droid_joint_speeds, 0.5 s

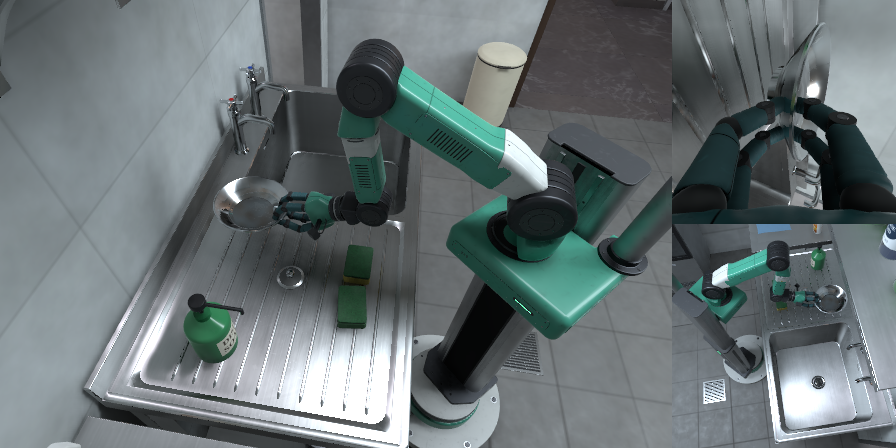R joints 52 56 138 0 -79 0, 393 -424 366, 56 -71 -41, 26 -32 91, 0, tips 19 -3 145, 18 9 147, -18 9 146, -18 -5 145. Torso joints 910. Camera 691 207 1139, -38 -52 -76, -81 58 1

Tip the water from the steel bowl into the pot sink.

[0.00, 0.00, 0.00, 0.00, 0.00, 0.00, 1.00, 0.000, 0.000, 0.000, 0.000, 0.000, 0.000, 0.000, 0.000, 0.000, 0.000, 0.000, 0.000, 0.000]
